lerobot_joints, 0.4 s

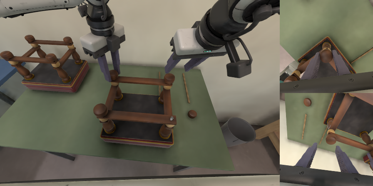R joints 128 43 -109 126 -90 72 76, 453 -139 280, 47 6 -88, -11 99 1, 60. L joints 107 24 -98 89 -76 90 -63, 484 96 228, 1 3 -100, 80 -60 -1, 41. Torso joints 377. Base. Camera 145 -2 539, 62 -2 -79, -3 -100 0
{"right_j1.pos": 128.2, "right_j2.pos": 43.2, "right_j3.pos": -109.2, "right_j4.pos": 125.8, "right_j5.pos": -90.5, "right_j6.pos": 72.3, "right_j7.pos": 75.7, "right_grip.pos": 47, "left_j1.pos": 107.1, "left_j2.pos": 23.9, "left_j3.pos": -98.3, "left_j4.pos": 88.6, "left_j5.pos": -75.8, "left_j6.pos": 90.3, "left_j7.pos": -63.3, "left_grip.pos": 32, "t1.pos": 377.5, "forward.pos": 0.0, "left.pos": 0.0, "turn_left.pos": 0.0}

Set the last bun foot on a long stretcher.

{"right_j1.pos": 128.2, "right_j2.pos": 54.3, "right_j3.pos": -112.8, "right_j4.pos": 127.9, "right_j5.pos": -87.7, "right_j6.pos": 75.6, "right_j7.pos": 70.2, "right_grip.pos": 47, "left_j1.pos": 107.1, "left_j2.pos": 24.1, "left_j3.pos": -98.4, "left_j4.pos": 88.9, "left_j5.pos": -75.9, "left_j6.pos": 90.1, "left_j7.pos": -63.1, "left_grip.pos": 24, "t1.pos": 378.3, "forward.pos": 0.0, "left.pos": 0.0, "turn_left.pos": 0.0}
